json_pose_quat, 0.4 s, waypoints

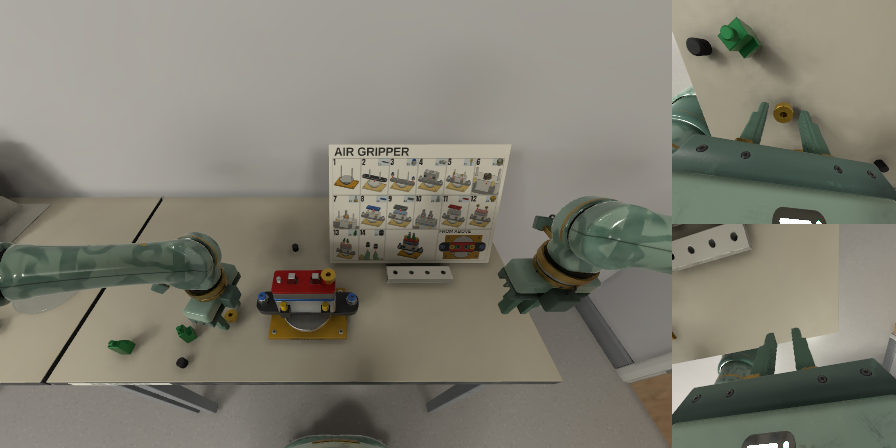R 338 -321 142, 0 0 -100, 1 -100 0, 23. L 374 235 31, 1 0 -100, 98 -21 0, 43. Base. Head 0 48. Camera 131 0 593, 67 0 -74, 0 -100 0
{"right": {"position": [0.338, -0.321, 0.142], "rotation": [0.000, 1.000, 0.004, 0.001], "gripper": 0.023}, "left": {"position": [0.374, 0.235, 0.031], "rotation": [0.000, 0.778, 0.629, 0.003], "gripper": 0.043}, "base": [0.000, 0.000, 0.000], "head": [-0.001, 0.837]}

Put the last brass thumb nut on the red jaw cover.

{"right": {"rotation": [-0.001, 1.000, 0.003, 0.000]}, "left": {"rotation": [0.002, 0.780, 0.626, -0.001], "gripper": 0.001}}
